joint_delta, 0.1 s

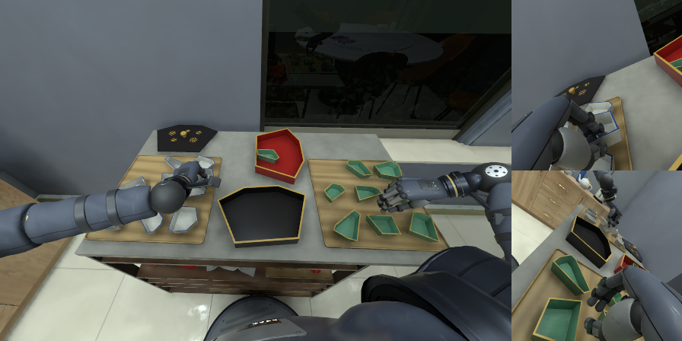R joints -34 49 51 97 110 -97 -80, 288 -482 876, 11 24 -96, 41 87 27, 14, tips 15 33 124, 23 61 125, 6 61 126, -10 40 66, -21 39 59. L joints 75 37 -98 117 15 -68 100, 543 48 877, 27 -21 -94, -96 3 -28, 0, tips 15 -40 124, 23 -53 126, 6 -53 125, -10 -42 56, -22 -42 51. Torso joints 662. Base. Head -16 49. Camera 126 -20 1371, 63 -18 -75, -27 -96 0

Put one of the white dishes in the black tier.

R453526513437548450397501t500500500r500500500l500500500 L508512486516504579451500t501488496i499507497m500506497r500501501l501500500 B500500500
